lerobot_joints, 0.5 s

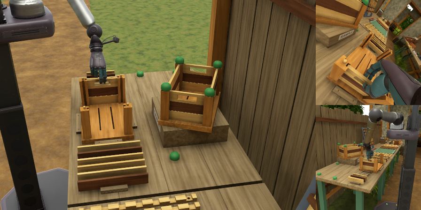R joints -56 90 -41 114 -121 -25 -99, 344 -55 158, -1 0 -100, -20 -98 0, 15, tips 15 32 124, 23 61 125, 6 61 125, -10 41 64, -22 40 57. Torso joints 991. Base. Camera -93 -1647 977, 36 78 -51, 91 -42 1
{"j1.pos": -55.8, "j2.pos": 89.6, "j3.pos": -41.1, "j4.pos": 113.6, "j5.pos": -121.1, "j6.pos": -24.5, "j7.pos": -99.3, "grip.pos": 15, "thumb_x.pos": 14.6, "thumb_y.pos": 31.7, "thumb_z.pos": 124.0, "index_x.pos": 23.4, "index_y.pos": 61.3, "index_z.pos": 124.9, "middle_x.pos": 5.8, "middle_y.pos": 61.3, "middle_z.pos": 125.2, "ring_x.pos": -9.8, "ring_y.pos": 40.9, "ring_z.pos": 64.1, "little_x.pos": -21.6, "little_y.pos": 39.7, "little_z.pos": 57.4, "t1.pos": 991.4, "forward.pos": 0.0, "left.pos": 0.0, "turn_left.pos": 0.0}

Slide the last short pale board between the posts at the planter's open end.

{"j1.pos": -57.3, "j2.pos": 87.8, "j3.pos": -43.3, "j4.pos": 114.8, "j5.pos": -122.4, "j6.pos": -28.1, "j7.pos": -97.4, "grip.pos": 22, "thumb_x.pos": 14.5, "thumb_y.pos": 28.6, "thumb_z.pos": 124.0, "index_x.pos": 23.4, "index_y.pos": 64.3, "index_z.pos": 124.9, "middle_x.pos": 5.8, "middle_y.pos": 65.3, "middle_z.pos": 125.2, "ring_x.pos": -9.8, "ring_y.pos": 40.8, "ring_z.pos": 66.4, "little_x.pos": -20.8, "little_y.pos": 38.7, "little_z.pos": 59.8, "t1.pos": 991.4, "forward.pos": -0.1, "left.pos": -0.1, "turn_left.pos": 0.0}
